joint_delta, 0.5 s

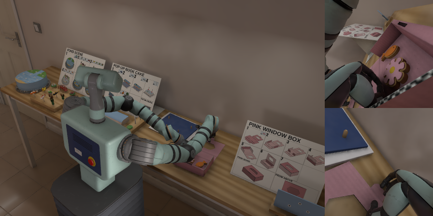R joints 56 18 -7 49 48 -79 18, 662 -217 861, -12 -3 -99, 97 23 -12, 20, tips 14 18 90, 13 65 92, 5 37 62. L joints 85 6 -97 69 40 -31 65, 478 -208 862, 23 -15 -96, -43 87 -24, 0, tips 14 -35 90, 16 -42 91, 5 -38 53. Torso joints 279. Base. Camera -602 -904 2043, 63 54 -56, 64 -76 -1

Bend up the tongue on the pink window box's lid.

R438508502597484543500497t500500500i501492499m500500500 L493497499492492505499500t504482487i504516486m500500500 B500500500
